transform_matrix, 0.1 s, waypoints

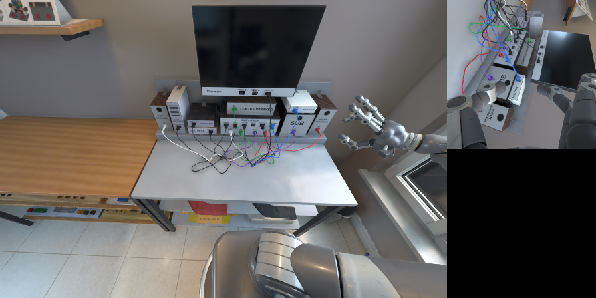R 488 -376 303, 69 68 -24, 11 24 97, 60, tips 0 -42 167, 30 119 162, 0 40 169, -30 125 156. Base. Camera 19 153 710, 68 -3 -74, -4 -100 0
matrix: -0.717 0.107 0.688 0.488 0.691 0.235 0.683 -0.376 -0.088 0.966 -0.243 0.303; gripper: 0.060; thumb: 0.000 -0.042 0.167; index: 0.030 0.119 0.162; middle: 0.000 0.040 0.169; ring: -0.030 0.125 0.156
base: 0.000 0.000 0.000

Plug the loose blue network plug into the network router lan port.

done
